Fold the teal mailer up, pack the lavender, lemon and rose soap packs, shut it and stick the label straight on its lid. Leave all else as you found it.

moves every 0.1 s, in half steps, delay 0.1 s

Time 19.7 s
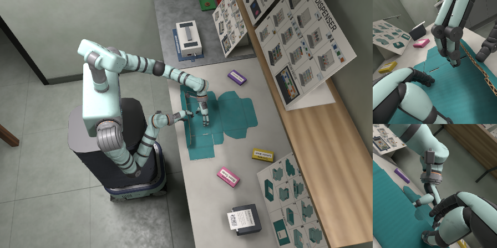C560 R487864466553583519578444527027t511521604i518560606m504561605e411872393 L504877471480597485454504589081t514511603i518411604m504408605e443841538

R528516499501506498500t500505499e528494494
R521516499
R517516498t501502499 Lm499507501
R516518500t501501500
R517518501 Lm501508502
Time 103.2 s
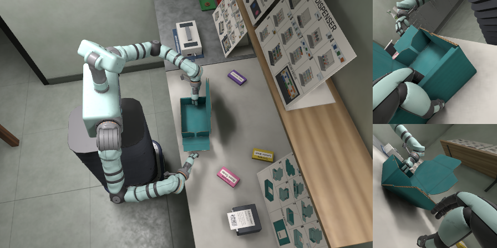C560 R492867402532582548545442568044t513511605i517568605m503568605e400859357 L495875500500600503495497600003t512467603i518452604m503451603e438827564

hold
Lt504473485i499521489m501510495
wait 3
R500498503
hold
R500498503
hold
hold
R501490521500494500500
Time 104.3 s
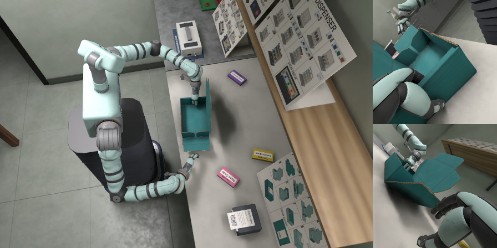C560 R492869403532582548545443568044t513511605i517568605m503568605e400860358 L495876500500600503495497600003t513467603i517452604m504451603e438827564

R502482540500490500500
R504478544500488500500
R505474542500486500500e537498501
R508472542500482500500e544496502
R511472541500480500500
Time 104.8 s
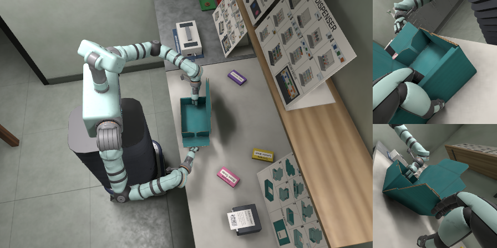C560 R493865412527582551539443572044t513511605i517568605m503568605e406860358 L495876500500600503495497600003t513467603i517452604m504451603e438827564

R509476543500476500500
R508480545500472500500
R510482546500470500500
R511484547500470500500
R510488549500468500500
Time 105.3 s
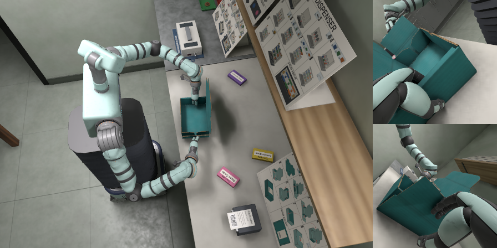C560 R495859424514582556520443579044t513511605i517568605m503567605e422856358 L495876500500600504495496600003t513467603i517452604m504451603e438826564

R507494546500470500500
R503498528500482500500
hold
R499496502
hold
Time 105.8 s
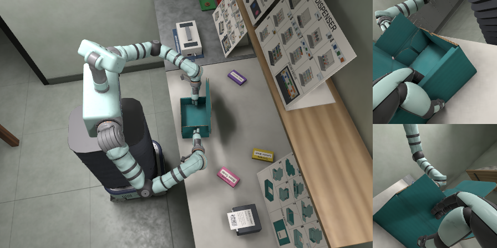C560 R497858433502582557503442582044t513511605i517568605m503567605e433854362 L495876500500600503495497600003t513467603i517452604m504451603e438826564

hold
R500490503500498500500m500501500
R503476502500496500500
R501478508499496502500
R500494520
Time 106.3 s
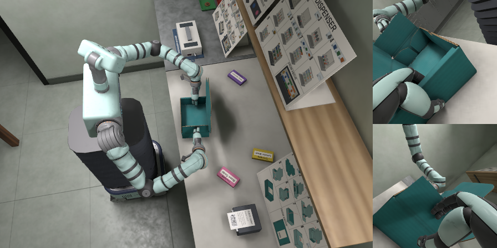C560 R497855433501582557502443582044t513511605i517568605m503567605e435852361 L495876500500600503495497600003t513467603i517452604m504451603e438826564

R498504529500498500500
R498510529500496500500m501502500
R498514529
R497516530498500499500m500500499
R495520529494500498500i501501500m500499500
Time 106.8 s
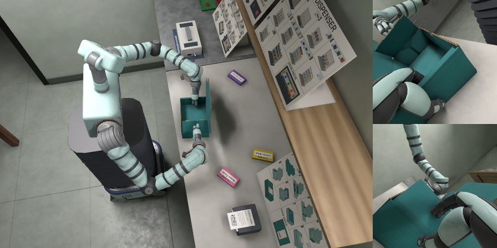C560 R497857440499582557500443582044t513511605i517567605m504569605e437853365 L495876500500600504495496600003t513467603i517452604m504451603e438826564

R493522528490500500500i501502500e502510520
R496524525484500500500
R498526522480500500500
R498528519470500499500m499501501
R499528514457500499500i500499500
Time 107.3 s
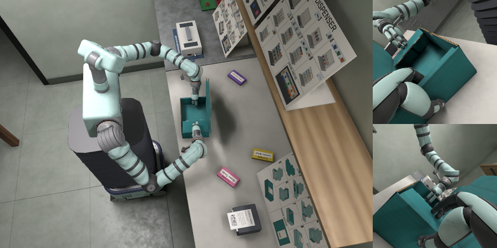C560 R496864446500589546500454589045t513511605i518568605m504568605e439855369 L495876500500600504495497600003t513467603i517452604m504451603e438826564

R499528512450500502500
R500526510449500500500 Lt503473486m500511494
R501518506460500499500
R502506501
R500500500m501499500
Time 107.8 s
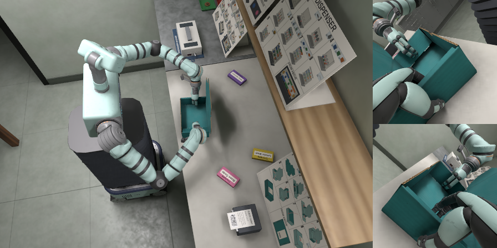C560 R496871447500600508500492600045t513511605i518568605m503569606e450846369 L495876500500600503495497600003t513467603i517452604m504451603e438826564

hold
Rt500501500
R502502501494498501500t500505500
R506508505487498500500
R506512505483498499500t500505500
R502512501484498500500t500500499
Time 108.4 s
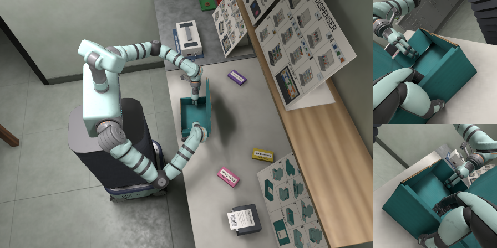C560 R496872447500600503499497600042t513514605i518568605m504568605e452845370 L495876500500600503495497600003t513467603i517452604m504451603e438826564

R498512499487500500500t500506499i500495500m500497499
R500510497490500500500t500506499e504502508
R500506497493500499500
R500502497t500506499i500496499m500497500
Rt501507499i500495499
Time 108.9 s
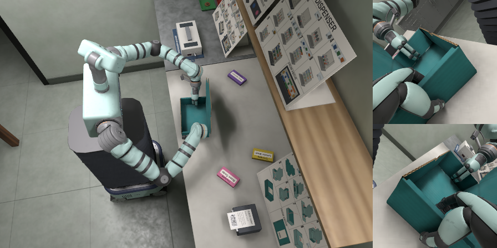C560 R496875446500600492498508600035t513518604i518564605m504566605e454844372 L495876500500600503495497600003t513467603i517452604m504451603e438826564

R500500497t501507499i500494499m500497500
R501498496503500500500t501508499i499494500m500497500
R500496497506500499500t501509498i499493499m500496499
R500496497510500500500t500509498i499493499m500496499
R501496496513500500500t500510498i500491498m500495499 L498510503
